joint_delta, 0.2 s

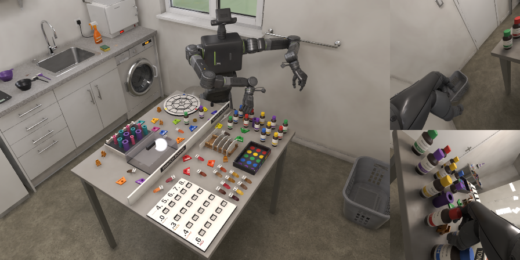R joints 82 -6 -101 84 -140 104 -91, 466 64 56, 8 -37 -92, 99 -8 12, 17, tips 15 24 124, 15 69 126, 6 44 74, -10 40 66, -21 39 60. L joints 127 96 -121 125 58 -77 61, 377 459 155, 0 0 -100, -88 -48 0, 19, tips 15 -23 124, 15 -71 126, 6 -44 74, -10 -40 66, -22 -39 60. Torso joints 337. Base. Camera 2080 -460 1313, -77 8 -63, 15 99 -6

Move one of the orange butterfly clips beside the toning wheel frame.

R495499495495496494503499t500500500i500500500m500500500r500500500l500500499 L500500500500500500500501t500500500i500500500m500500500r500500500l500500500 B500500500
